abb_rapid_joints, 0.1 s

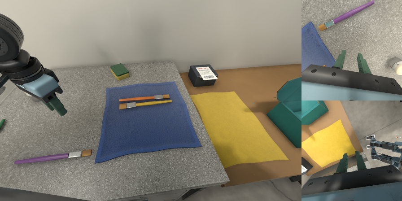R joints 108 69 -52 126 106 -114 -31, 372 -332 585, 0 1 -100, -100 0 0, 24. L joints 116 69 -73 124 98 -103 36, 406 321 532, 0 0 -100, 35 94 0, 36. Torso joints 401. Base. Head 7 47. Camera 195 9 833, 68 8 -73, 12 -99 0
T_ROB_R: MoveAbsJ [108.1,69.3,-52.5,126.2,105.5,-114.5,-30.5], vmax, fine, tool0;
T_ROB_R: g_MoveTo 23.7;
T_ROB_L: MoveAbsJ [115.9,68.6,-73.2,123.6,98.3,-103.0,35.6], vmax, fine, tool0;
T_ROB_L: g_MoveTo 35.9;
Set_torso [401.4];
Set_base [0.0,0.0,0.0];
Set_head [7.0,47.0];

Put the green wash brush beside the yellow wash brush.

T_ROB_L: MoveAbsJ [114.9,77.2,-71.9,125.5,98.9,-103.0,37.5], vmax, fine, tool0;
Set_base [0.1,0.0,0.0];
Set_head [6.9,47.2];
